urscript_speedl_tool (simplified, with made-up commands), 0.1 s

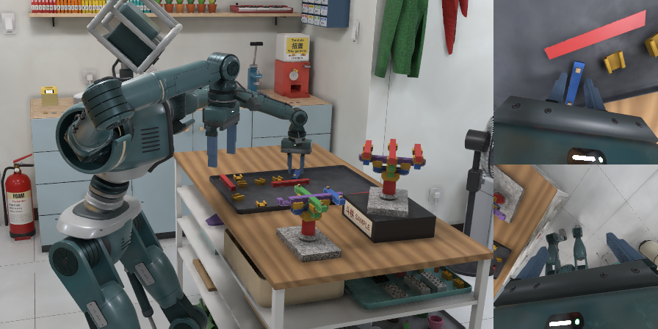R -50 408 1411, 0 100 0, -33 0 -95, 110. L 200 708 2255, 1 100 0, -97 1 22, 33. Base. Camera 1551, 1 29 96, 100 -2 0

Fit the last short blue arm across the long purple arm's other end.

right: speedl(in_tool([0.000, 0.000, 0.000, 0.00, 0.00, 0.00]), a=5)
right: rq_move(0)
left: speedl(in_tool([0.001, -0.001, 0.043, -0.03, 0.04, 0.00]), a=5)
left: rq_move(178)
set_base([0.000, 0.000, 0.00])
